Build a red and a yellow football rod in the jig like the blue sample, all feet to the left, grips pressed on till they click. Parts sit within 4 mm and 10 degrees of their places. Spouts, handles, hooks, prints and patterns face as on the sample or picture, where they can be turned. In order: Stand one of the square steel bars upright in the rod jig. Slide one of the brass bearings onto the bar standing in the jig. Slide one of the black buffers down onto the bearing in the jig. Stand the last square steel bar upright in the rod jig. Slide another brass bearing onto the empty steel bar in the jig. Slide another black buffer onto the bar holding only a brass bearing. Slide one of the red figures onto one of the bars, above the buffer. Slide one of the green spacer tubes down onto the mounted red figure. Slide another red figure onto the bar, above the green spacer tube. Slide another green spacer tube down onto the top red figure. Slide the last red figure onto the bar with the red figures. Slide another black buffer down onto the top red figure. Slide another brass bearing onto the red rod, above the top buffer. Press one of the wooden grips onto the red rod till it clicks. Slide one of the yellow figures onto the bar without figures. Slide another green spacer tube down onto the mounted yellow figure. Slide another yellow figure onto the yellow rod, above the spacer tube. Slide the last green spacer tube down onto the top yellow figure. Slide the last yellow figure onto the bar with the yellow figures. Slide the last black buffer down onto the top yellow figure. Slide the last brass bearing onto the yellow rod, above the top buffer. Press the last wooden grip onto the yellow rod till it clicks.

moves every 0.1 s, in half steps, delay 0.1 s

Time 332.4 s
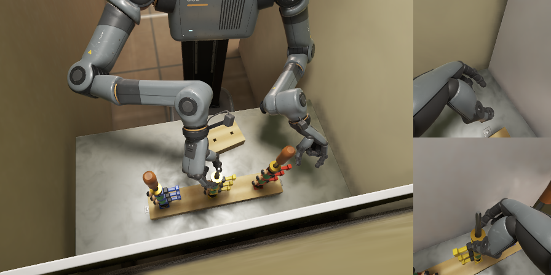C565 R514668296551584482451511413015t517523624i525565625m506545564r486543557e423654364 L594698317490574434401486499029t517485623i526422625m506457575r487460566e603688428

Rt502508498i499491497
Rt502510498i499489497
Rt501508499i499492498 L495500502t500503500i500497500
R499500502t501503500i500497500 L473502513502506501500
R499502502t500499500i500501500 L449504528504512500500
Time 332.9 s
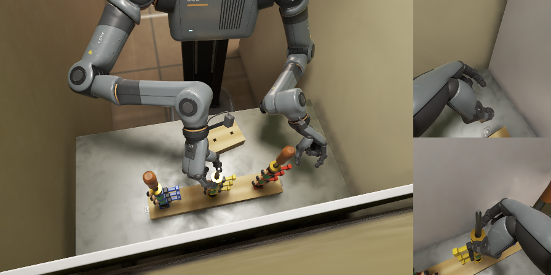C565 R514668296551584482451511413015t517523624i525564625m506545564r486543557e423655364 L593698318490574434401486499031t517486623i526421625m506457575r487460566e602688428

Rt500499500i500501500 L430500533508522497500
Rt500498500i500502500 L418492531510528495500
R500498500t500498500i500502500 L422486520514532497500e501498485
R498496499t501494500i501507500m500500502r500499501 L432482510514534497500e507494475
